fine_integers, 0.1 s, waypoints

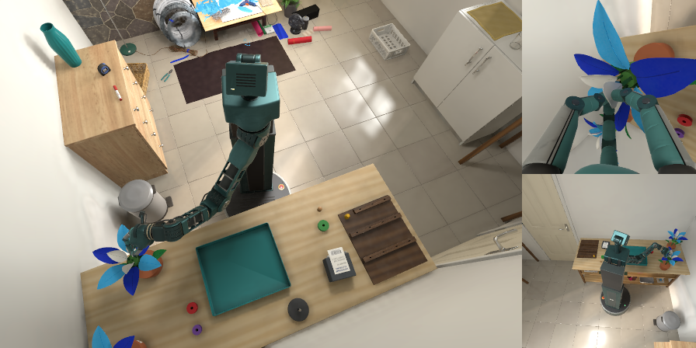R 450 -535 330, 23 -67 -71, 45 72 -53, 1, tips 0 -6 152, 11 6 153, -7 4 152. Base. Camera 682 -18 1478, -40 3 -92, 9 100 -1
45009,-53478,33003,5051,25460,-9234,127,0,-601,15187,1096,633,15255,-705,407,15241,0,0,0

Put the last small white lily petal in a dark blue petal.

45018,-53490,32844,5045,25458,-9239,0,0,-88,14986,271,118,14855,107,0,14809,32,0,10
